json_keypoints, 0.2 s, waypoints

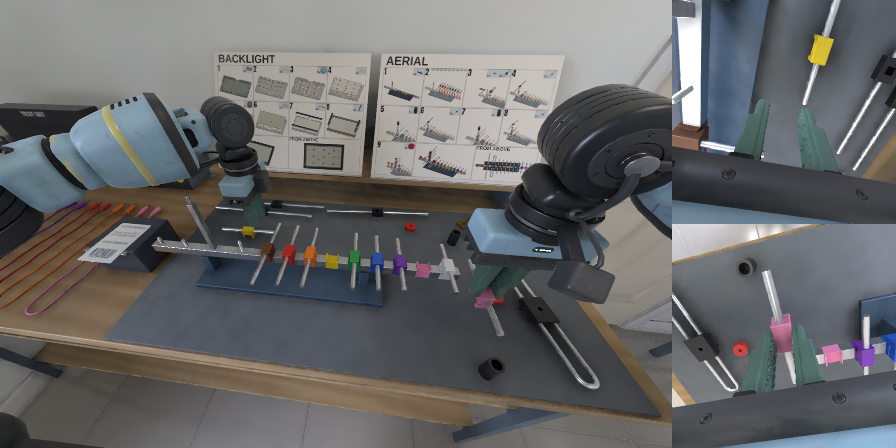R 403 -187 156, 1 0 -100, 1 100 0, 17. L 584 228 103, 1 -1 -100, 100 1 1, 29. Base. Camera 206 6 433, 74 8 -66, 10 -99 0
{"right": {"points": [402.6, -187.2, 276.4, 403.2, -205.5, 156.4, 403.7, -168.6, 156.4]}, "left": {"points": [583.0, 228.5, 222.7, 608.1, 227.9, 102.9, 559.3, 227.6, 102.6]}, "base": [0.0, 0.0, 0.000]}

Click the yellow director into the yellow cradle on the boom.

{"right": {"points": [405.8, -185.5, 275.3, 406.2, -195.5, 155.3, 406.5, -175.5, 155.3]}, "left": {"points": [584.9, 229.7, 220.7, 610.0, 229.1, 100.9, 561.1, 228.8, 100.6]}, "base": [28.0, 15.6, -0.005]}
